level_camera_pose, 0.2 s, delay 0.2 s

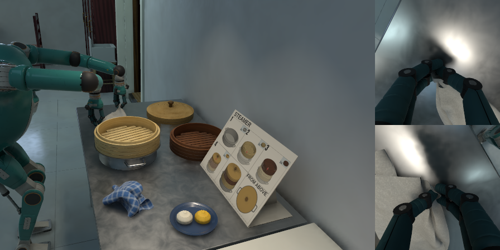R -468 746 1588, 2 100 0, -95 2 31, 0, tips 0 -8 147, 12 4 148, -12 5 148. L -387 748 1840, 0 100 0, 85 0 -53, 0, tips 0 6 145, 12 1 146, -12 -2 147. Base. Camera 764, 2 42 91, 100 -6 0
R383687647502600500405502531000t500500500i500500500m500500500 L403687710500600500585500447000t500500500i500500500m500500500 B500500500

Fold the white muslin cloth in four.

R383687647501600500405501531000t500531480i500479487m500475486 L403687710499600500585501447000t500475484i500520489m500522487
